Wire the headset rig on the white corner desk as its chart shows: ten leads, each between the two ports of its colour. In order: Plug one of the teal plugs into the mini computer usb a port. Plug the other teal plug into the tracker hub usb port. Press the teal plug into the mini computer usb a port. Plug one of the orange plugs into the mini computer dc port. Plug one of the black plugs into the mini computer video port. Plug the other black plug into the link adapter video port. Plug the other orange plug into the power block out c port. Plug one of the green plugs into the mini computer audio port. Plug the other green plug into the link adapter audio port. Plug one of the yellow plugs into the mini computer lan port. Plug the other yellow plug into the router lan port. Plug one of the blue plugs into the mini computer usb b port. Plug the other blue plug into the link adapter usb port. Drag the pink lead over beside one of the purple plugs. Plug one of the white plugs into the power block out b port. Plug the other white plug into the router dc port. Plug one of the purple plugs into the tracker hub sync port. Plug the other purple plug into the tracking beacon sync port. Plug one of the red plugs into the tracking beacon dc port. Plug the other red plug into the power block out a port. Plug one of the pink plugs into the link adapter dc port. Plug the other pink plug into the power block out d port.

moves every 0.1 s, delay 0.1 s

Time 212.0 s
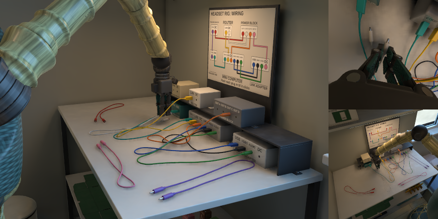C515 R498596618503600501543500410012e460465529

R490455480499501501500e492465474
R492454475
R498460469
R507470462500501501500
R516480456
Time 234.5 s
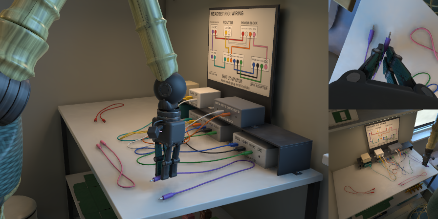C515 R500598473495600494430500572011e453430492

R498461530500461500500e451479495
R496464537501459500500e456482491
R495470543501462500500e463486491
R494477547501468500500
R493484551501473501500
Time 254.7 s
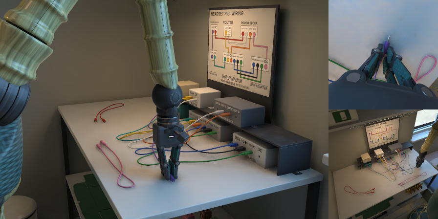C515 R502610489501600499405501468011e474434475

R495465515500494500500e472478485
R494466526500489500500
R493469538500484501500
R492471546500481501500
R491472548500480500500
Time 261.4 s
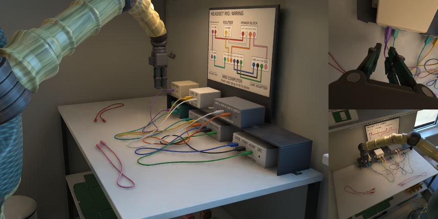C515 R490576648502600501520500402021e460477538

R451507489500529500500e472476499
R452511489500530501500e480482498
R452515490500530501500e490489497
R456516491500528501500e499495497
R472511494500517501500e510502496
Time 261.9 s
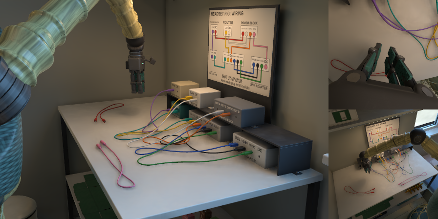C515 R464582642503600500466501406021e451468536

R490504498500506501500e521508495
Re526511494
R500500501e527512494
R495501500500502500539e524513495
R481509497500512500500e508507499
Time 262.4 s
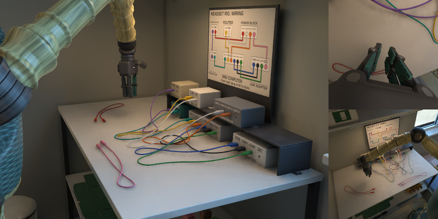C515 R459584641502600500456500410021e463473534

R464518493500523500500e486498506
R455522492500528500500e470491511
R454522493500529500500e465491513
R460522493500527500500e466494512
R465520494500524500500e470496510
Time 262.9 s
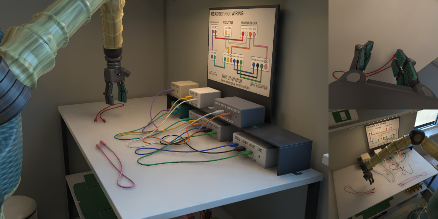C515 R439594638502600499422501438060e449471539

R472515495500518500500e483500507
R479509497501513500500e496503504
R489505498
R497502500500502501500
hold
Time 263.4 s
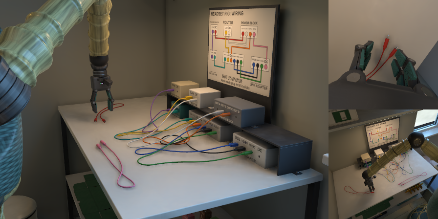C515 R428600635502600499409501460060e445471541

hold
hold
hold
R501511498500500500464
R503521497
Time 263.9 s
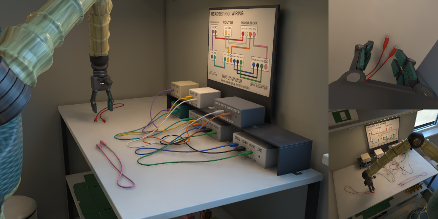C515 R428602635501600499408501460060e445472542

R502523497
R501518499e502510505
R500512500e502508504
R500508500e501505503
R500505500
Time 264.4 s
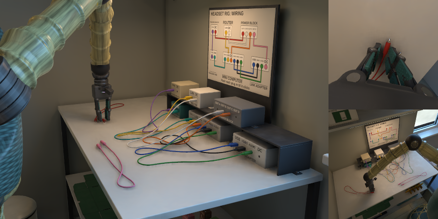C515 R429611635501600499408500460024e446477544

hold
hold
R500501500500500500476
hold
hold
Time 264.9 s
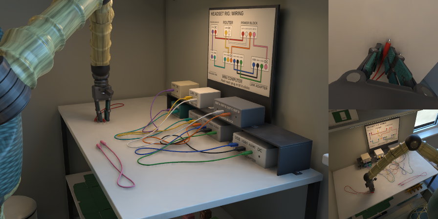C515 R429611635501600499409500460011e446477544

R500500500
R501493500
R501481499500499499500
R505469496500494500500
R512464492500487500500e518482481
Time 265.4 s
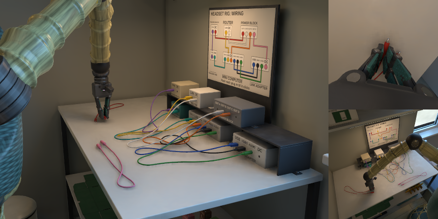C515 R430604634502600499410501456011e446472542

R523464487500479500500e531483475
R534467481499470500500e541486469
R541468481499463501500e547491467
R545471484499460501500e549499467
R550476491499461500500e548508472
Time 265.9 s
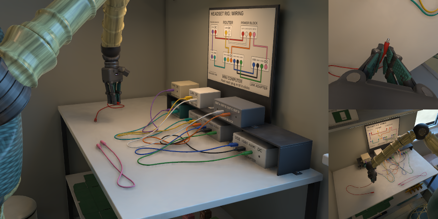C515 R448586626501600500449501414011e468466525

R552482499499463500500e543516478
R554486507499465500500e537521486
R554490512500467500500e531526492
R553492516500469499500e525528497
R551494517500470499500e520529501
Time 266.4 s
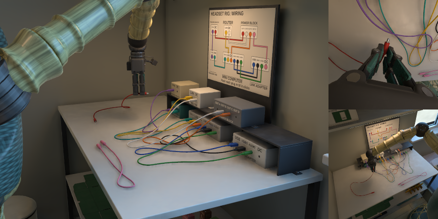C515 R477578630501600500511500401011e487478518

R546498516500474499500e515527504
R538504514500480500500
R530507512500488499500
R523507511501495499500
R514505507
